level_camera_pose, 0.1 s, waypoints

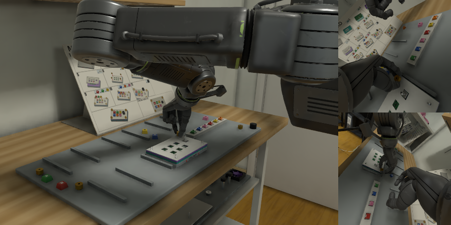R 105 222 929, 0 100 0, -85 0 -53, 11, tips 15 23 90, 14 56 91, 6 36 62, -8 34 55, -18 33 50. L 38 311 824, 0 100 0, 46 0 -89, 11, tips 7 -26 104, 25 -46 105, 9 -54 105, -8 -35 55, -18 -34 49. Base. Camera 361, 1 30 95, 100 -3 0
R526555482500600500415500447011t500500500i500500500m500500500r500500500l500500500 L509578456500600500546500411011t500500500i500500500m500500500r500500500l500500500 B500500500

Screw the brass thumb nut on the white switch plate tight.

R526556482i500501500 L509578456500600500546500411017t504504500i500495500m495499500r500500499l501500499 B501501499
